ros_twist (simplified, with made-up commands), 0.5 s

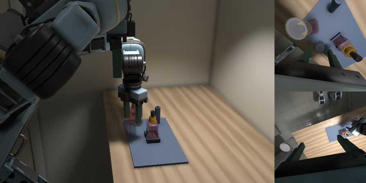R 393 -204 1156, 0 0 -100, 0 100 0, 110. L 440 48 876, 0 0 -100, 65 -76 0, 51. Camera 407 -935 1379, 5 93 -38, 100 -5 0

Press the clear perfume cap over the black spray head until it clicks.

right_twist: {linear: {x: 0.000, y: 0.000, z: 0.000}, angular: {x: 0.00, y: 0.00, z: 0.00}}
right_gripper: {position: 0.110}
left_twist: {linear: {x: -0.002, y: 0.002, z: -0.074}, angular: {x: 0.00, y: 0.00, z: 0.00}}
left_gripper: {position: 0.041}
